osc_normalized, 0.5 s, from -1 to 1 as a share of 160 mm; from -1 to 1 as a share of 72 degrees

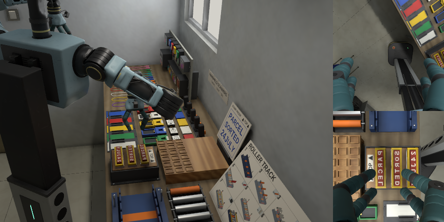R 256 -258 158, -29 -20 -93, -58 81 1, 41, tips 19 -28 131, 19 29 131, -19 29 131, -19 -29 131. L 352 213 461, 0 0 -100, 0 -100 0, 112, tips 19 66 131, 19 -66 131, -19 -66 131, -19 66 131. Base. Camera -768 -871 911, 79 36 -49, 42 -91 2

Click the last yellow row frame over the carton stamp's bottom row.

done
